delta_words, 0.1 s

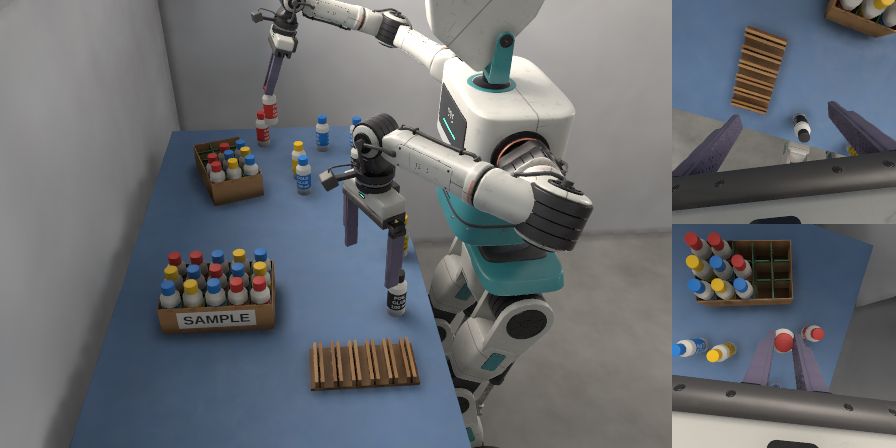R -195 694 1596, -30 95 -7, -22 0 98, 26. L 65 706 842, 0 100 0, -50 0 86, 128. Base. Camera 919, 0 60 80, 100 0 0

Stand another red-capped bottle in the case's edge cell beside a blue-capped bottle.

R left 35 up 12 near 31 cw 3 tipleft 1 close 25 L right 0 tipaway 0 B500500500
